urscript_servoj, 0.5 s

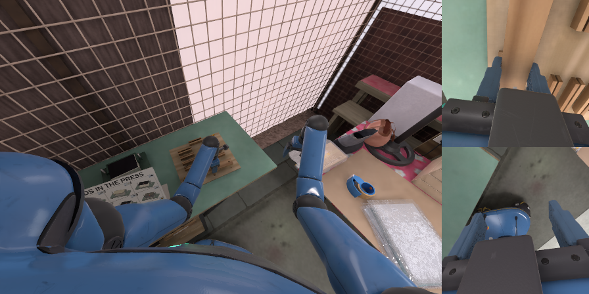R joints 2 33 79 0 -112 -2, 617 -235 201, 0 0 -100, 0 -100 0, 94. L joints -5 16 79 0 -96 133, 533 172 56, -2 -1 -100, 80 61 -2, 39. Torso joints 722. Base. Camera 102 18 879, 57 14 -81, 24 -97 0
servoj([0.0356, 0.5750, 1.3742, -0.0001, -1.9497, -0.0358]) # right
rq_move(0) # right
servoj([-0.0931, 0.2876, 1.3722, 0.0072, -1.6751, 2.3145]) # left
rq_move(148) # left
set_torso([0.722])
set_base([0.000, 0.000, 0.0000])

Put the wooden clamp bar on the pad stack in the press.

servoj([0.0348, 0.5745, 1.3756, -0.0006, -1.9502, -0.0351]) # right
servoj([-0.0475, 0.2920, 1.6280, 0.0074, -1.9333, 2.2796]) # left
rq_move(174) # left
set_base([0.000, 0.000, -0.0001])
